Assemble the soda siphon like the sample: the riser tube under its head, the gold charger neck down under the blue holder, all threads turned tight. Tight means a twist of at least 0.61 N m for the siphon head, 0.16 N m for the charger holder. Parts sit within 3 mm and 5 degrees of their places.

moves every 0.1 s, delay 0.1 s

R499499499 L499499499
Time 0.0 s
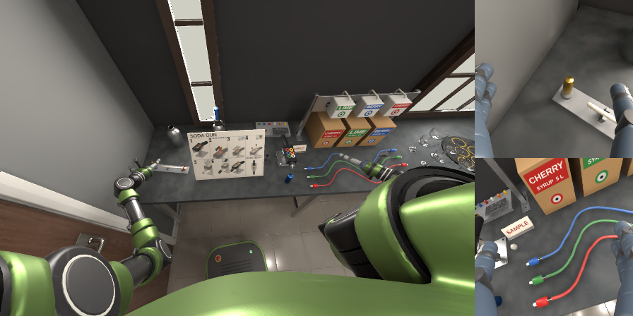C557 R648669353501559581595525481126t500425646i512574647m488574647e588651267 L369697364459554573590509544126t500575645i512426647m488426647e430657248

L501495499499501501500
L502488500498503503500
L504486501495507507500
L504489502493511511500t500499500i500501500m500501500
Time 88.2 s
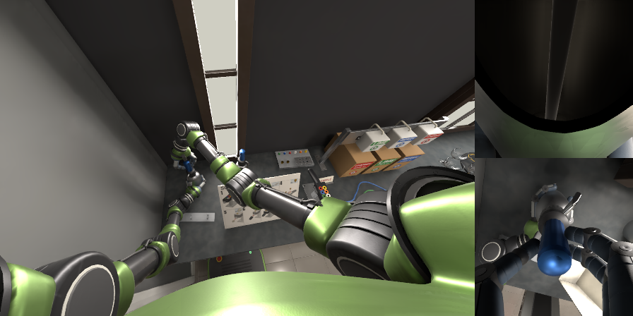C557 R436682354501600501574499567023t500478644i512519645m488518645e506628301 L436733363500522598600500500037t500529643i512475644m488474644e437656254

R501498499500537501500t500520492i500485495m500484494
R501498499500562500500t500517494i500486496m500485495
R501498499500571500500t500516494i500487496m500486495
R501498499500573501500t500517493i500486495
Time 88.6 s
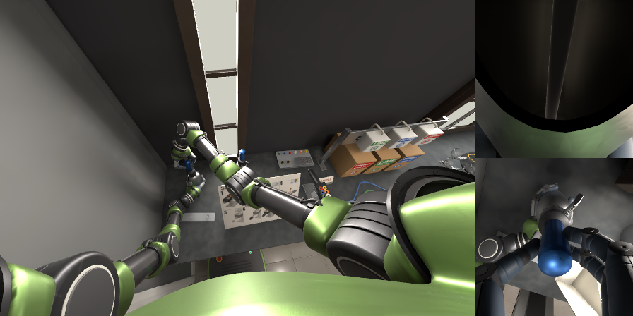C557 R436682354501600500583499556021t500480643i512518645m488517645e508631299 L436733363501522597600500499037t500529643i512475644m488474644e437656254

R500498499501574501500t500509497i500493498m500493498
R500498499501574501500t500501500i500500499m500500499
R500498499501550502500t500499500i500502500m500502500
R500498500501505502500t500499500
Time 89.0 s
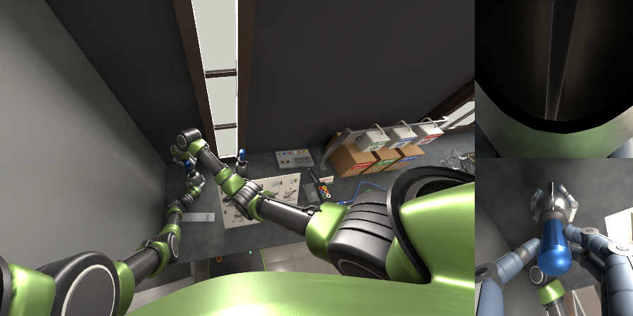C557 R436682354501600499597498478022t500478644i512518645m488517646e513640290 L436733363500522597600500500037t500529643i512474644m488474644e437656254

R501499500501463501500
R501499500501438500500
R501499499500430500500t500501499
R501499499500427501500
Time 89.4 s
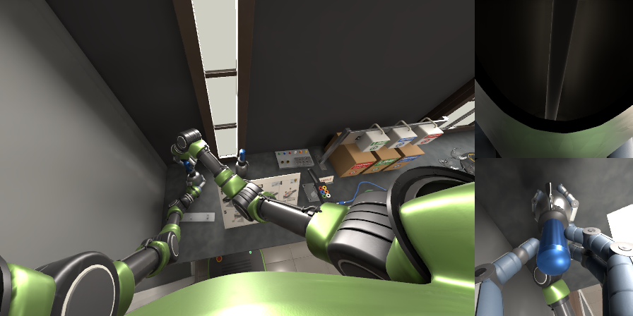C557 R436682354501600500600499492026t500476644i512520645m488519645e512639291 L436733363500522598600500500037t500529643i512474644m488474644e436656255

R500499499499426501500t500502500i500499500m500499500
R501499499499426501500t500513497i500491498m500490498
R500498499499451501500t500523492i500482494m500483494
R501498499499496501500t500524489i500480492m500481492
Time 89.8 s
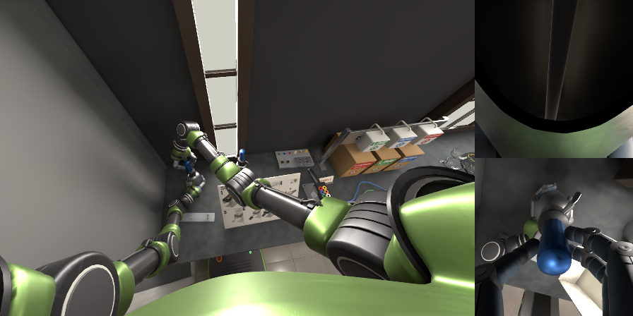C557 R436682354501600501574499568023t500478644i512519645m488518645e506628301 L436733363500522598600500500037t500529643i512474644m488474644e436656254

R501498499500538501500t500522491i500481493m500482493
R501498499500562500500t500518493i500483494m500484494
R501498499500571501500t500516494i500485495m500485495
R501498499500573501500t500515495i500487496m500487496
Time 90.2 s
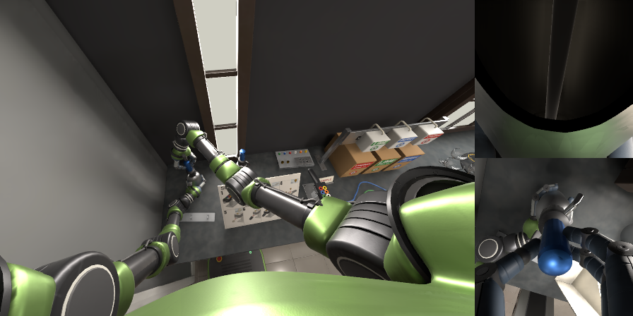C557 R436682354501600500583499556020t500480643i512518645m488517645e508631299 L436733363501522597600500499037t500529643i512474644m488474644e437656254

R501498500501574501500t500508498i500493498m500493498
R500498500501574501500t500501500i500500499m500500499
R500498500501562501500t500499500i500502500m500502500
R500498500501540502500t500499499i500502500m500502500
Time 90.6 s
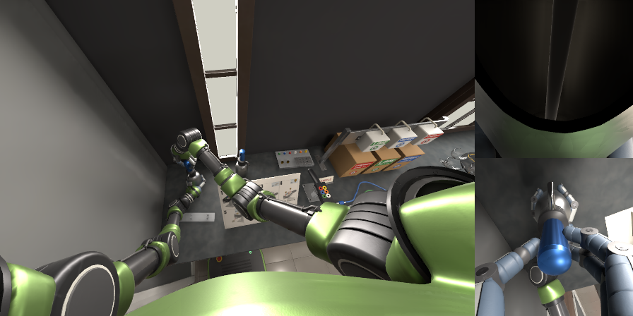C557 R436682354501600499597499477022t500478644i512518646m488517646e513640290 L436733363500522597600500500037t500529643i512475644m488474644e437656254

hold
Ri500501500
R501499500501501500500
Rm500500499
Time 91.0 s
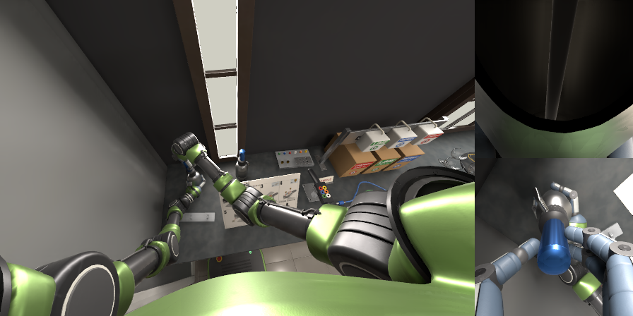C557 R436681354499600500584500445026t500477644i512520646m488520646e513642287 L436733363501522598600500499037t500529643i512474644m488474644e437656255

R501499499501496500500t500501500
R501500499500477499500
R501500499500455499500
R501500499500437500500
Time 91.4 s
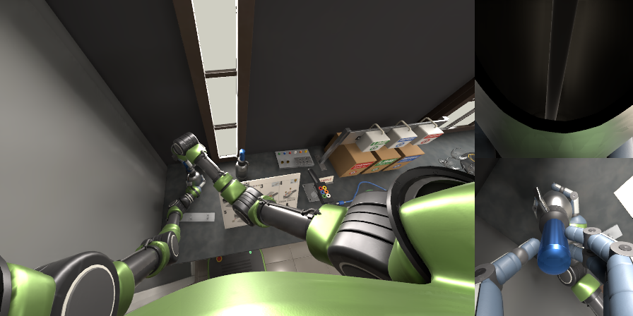C557 R436681354500600500587500450026t500477644i512521646m488520645e513641287 L436733363501522598600500499037t500529643i512474644m488474644e436656255

R501500499500429501500
R501499499499427501500
R501498500499426501500t500497502i500499501m500500502
R501498499499426501500t500507499i500494499m500495500
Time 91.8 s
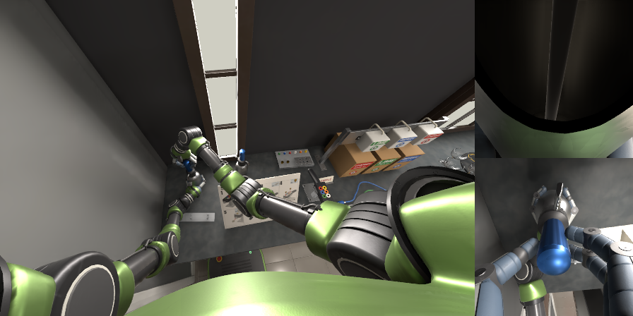C557 R436682354501600500598499522026t500477644i512521646m488520645e511636295 L436733363500522598600500500037t500529643i512474644m488474644e436656254

R501498499499434501500t500519494i500485496m500487496
R500498499499473501500t500528488i500479492m500480492
R500498499500517501500t500521491i500483493m500484494
R501498499500552500500t500518493i500484494m500486495
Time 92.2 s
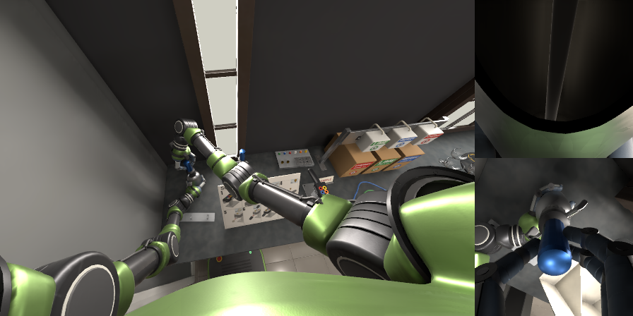C557 R436682354500600500560500580021t500480644i512518646m488517645e504624304 L436733363500522598600500500037t500529643i512474644m488474644e437656254

R502498499500568500500t500513496i500488497m500489497
R502498499500573501500t500507498i500493498m500493498
R501498500501574501500t500506499i500494499m500495499
R500498500501574501500t500503499i500498499m500498499
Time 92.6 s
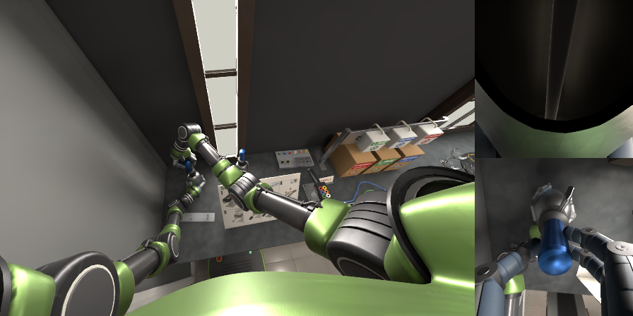C557 R436682354501600500596499528021t500479644i512518646m488517646e510635296 L436733363500522597600500499037t500529643i512474644m488474644e437656254

R500498500501566501500t500501500i500501500m500501500
R500499499501528502500t500499499i500502499m500502499
R500499499501483501500t500499499i500503499m500503499
R501499499501448500500i500502500m500502500
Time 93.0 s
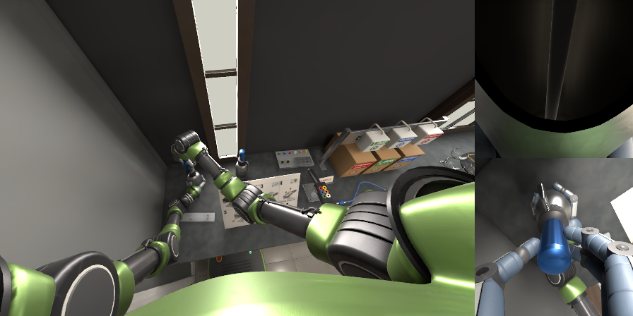C557 R436682354500600499591499459025t500477645i512519646m488519646e513641288 L436733363500522598600500500037t500529643i512474644m488474644e437656255

R501499500500432500500
R501499499500427501500
R501499500499426501500t500497502i500498501m500499501
R501498499499426501500t500504499i500496499m500496499
